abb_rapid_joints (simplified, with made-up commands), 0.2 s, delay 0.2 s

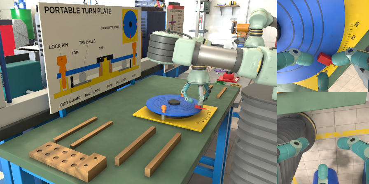R joints 115 68 -91 129 -114 126 -50, 342 -320 170, 0 0 -100, -38 -92 0, 54, tips 0 -35 147, 30 17 147, -30 17 147. L joints 101 38 -98 127 -113 100 -49, 378 139 63, -4 -1 -100, -26 -96 2, 31, tips 0 24 132, 21 -12 133, -20 -11 132. Torso joints 291. Base. Camera -113 993 424, 67 -68 -31, -71 -70 1
T_ROB_R: MoveAbsJ [114.8,68.5,-90.9,128.7,-113.7,126.5,-50.1], v10, fine, tool0;
T_ROB_R: g_MoveTo 54.0;
T_ROB_R: Set_thumb [0.0,-35.3,146.9];
T_ROB_R: Set_index [30.4,17.4,146.8];
T_ROB_R: Set_middle [-29.9,17.3,146.5];
T_ROB_L: MoveAbsJ [100.5,37.8,-98.0,126.7,-113.3,100.4,-48.6], v10, fine, tool0;
T_ROB_L: g_MoveTo 31.5;
T_ROB_L: Set_thumb [0.0,24.0,132.3];
T_ROB_L: Set_index [20.6,-12.3,132.6];
T_ROB_L: Set_middle [-20.3,-11.3,132.1];
Set_torso [290.6];
Set_base [0.0,0.0,0.0];

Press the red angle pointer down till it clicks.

T_ROB_R: g_MoveTo 54.1;
T_ROB_R: Set_thumb [0.0,-35.4,147.2];
T_ROB_R: Set_index [30.8,16.7,147.2];
T_ROB_R: Set_middle [-30.1,17.5,146.6];
T_ROB_L: MoveAbsJ [100.8,37.4,-98.3,128.7,-115.3,100.6,-46.0], v40, fine, tool0;
T_ROB_L: g_MoveTo 12.5;
T_ROB_L: Set_thumb [0.0,15.6,131.9];
T_ROB_L: Set_index [12.1,-6.8,132.6];
T_ROB_L: Set_middle [-11.8,-6.8,132.1];
